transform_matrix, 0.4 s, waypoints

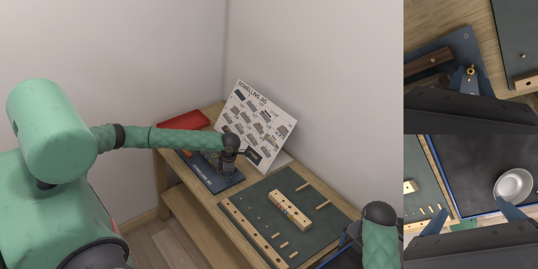R 811 -333 199, 0 0 -100, 0 -100 0, 110. L 751 282 39, 0 0 -100, -55 -83 0, 32. Camera 72 -575 1210, 41 65 -65, 85 -53 1
right matrix: 1.000 -0.001 -0.002 0.811 -0.001 -1.000 -0.001 -0.333 -0.002 0.001 -1.000 0.199; gripper: 0.110
left matrix: 0.835 -0.551 -0.001 0.751 -0.551 -0.835 0.004 0.282 -0.003 -0.003 -1.000 0.039; gripper: 0.032

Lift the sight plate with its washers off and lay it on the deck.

right matrix: 1.000 0.000 -0.002 0.812 0.000 -1.000 -0.001 -0.333 -0.002 0.001 -1.000 0.199
left matrix: 0.829 -0.559 0.000 0.747 -0.559 -0.829 -0.004 0.297 0.002 0.003 -1.000 0.109; gripper: 0.039
